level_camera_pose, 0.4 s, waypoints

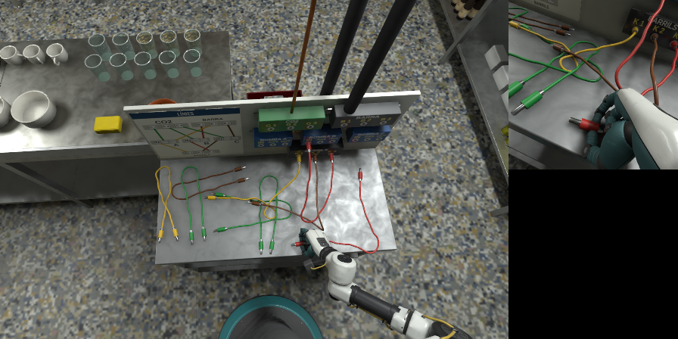R 166 1167 155, -38 93 -3, -9 0 100, 3, tips 18 35 105, 19 60 107, 7 45 62, -10 44 56, -22 42 51. Base. Camera 2003, -1 93 36, 100 1 0
R541792289462593497491500600003t500500500i500500500m500500500r500500500l500500500 B500500500

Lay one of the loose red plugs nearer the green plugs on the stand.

R541789290462592496490500600007t500497501i500503500
